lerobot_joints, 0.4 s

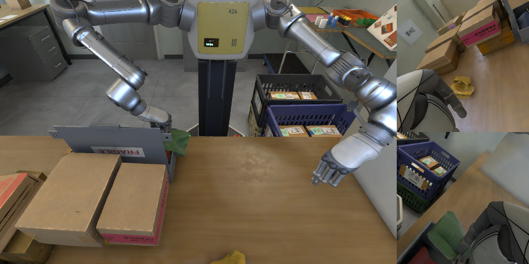R joints 77 75 -94 118 118 -37 -54, 522 -236 114, 0 0 -100, -3 100 0, 0, tips 17 43 134, 19 59 135, 7 48 67, -11 47 60. L joints 56 44 -30 76 83 -73 -30, 776 249 209, 4 -7 -100, -52 85 -8, 15, tips 15 -28 134, 16 -73 135, 7 -47 80, -11 -43 71. Torso joints 698. Base. Camera 1099 -71 682, -72 -3 -69, -3 100 -1
{"right_j1.pos": 77.4, "right_j2.pos": 74.9, "right_j3.pos": -94.2, "right_j4.pos": 118.0, "right_j5.pos": 118.2, "right_j6.pos": -37.2, "right_j7.pos": -53.8, "right_grip.pos": 0, "right_thumb_x.pos": 17.3, "right_thumb_y.pos": 42.7, "right_thumb_z.pos": 133.8, "right_index_x.pos": 19.0, "right_index_y.pos": 58.7, "right_index_z.pos": 134.7, "right_middle_x.pos": 7.2, "right_middle_y.pos": 48.4, "right_middle_z.pos": 67.5, "right_ring_x.pos": -10.9, "right_ring_y.pos": 46.5, "right_ring_z.pos": 60.4, "left_j1.pos": 56.2, "left_j2.pos": 44.0, "left_j3.pos": -29.9, "left_j4.pos": 76.0, "left_j5.pos": 83.1, "left_j6.pos": -73.4, "left_j7.pos": -30.1, "left_grip.pos": 15, "left_thumb_x.pos": 14.9, "left_thumb_y.pos": -28.2, "left_thumb_z.pos": 134.1, "left_index_x.pos": 16.3, "left_index_y.pos": -73.1, "left_index_z.pos": 135.2, "left_middle_x.pos": 7.1, "left_middle_y.pos": -46.6, "left_middle_z.pos": 80.5, "left_ring_x.pos": -10.7, "left_ring_y.pos": -43.4, "left_ring_z.pos": 71.2, "t1.pos": 698.2, "forward.pos": 0.0, "left.pos": 0.0, "turn_left.pos": 0.0}

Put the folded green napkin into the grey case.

{"right_j1.pos": 74.5, "right_j2.pos": 75.4, "right_j3.pos": -93.7, "right_j4.pos": 116.1, "right_j5.pos": 118.9, "right_j6.pos": -36.8, "right_j7.pos": -56.7, "right_grip.pos": 0, "right_thumb_x.pos": 18.2, "right_thumb_y.pos": 58.5, "right_thumb_z.pos": 127.8, "right_index_x.pos": 20.7, "right_index_y.pos": 44.4, "right_index_z.pos": 128.6, "right_middle_x.pos": 7.1, "right_middle_y.pos": 48.4, "right_middle_z.pos": 67.4, "right_ring_x.pos": -11.6, "right_ring_y.pos": 46.9, "right_ring_z.pos": 60.0, "left_j1.pos": 56.2, "left_j2.pos": 44.0, "left_j3.pos": -29.9, "left_j4.pos": 75.9, "left_j5.pos": 83.1, "left_j6.pos": -73.4, "left_j7.pos": -30.1, "left_grip.pos": 15, "left_thumb_x.pos": 15.3, "left_thumb_y.pos": -28.8, "left_thumb_z.pos": 134.1, "left_index_x.pos": 16.1, "left_index_y.pos": -73.5, "left_index_z.pos": 135.7, "left_middle_x.pos": 7.1, "left_middle_y.pos": -46.6, "left_middle_z.pos": 80.6, "left_ring_x.pos": -10.7, "left_ring_y.pos": -43.3, "left_ring_z.pos": 70.4, "t1.pos": 698.1, "forward.pos": 0.0, "left.pos": 0.1, "turn_left.pos": 0.0}
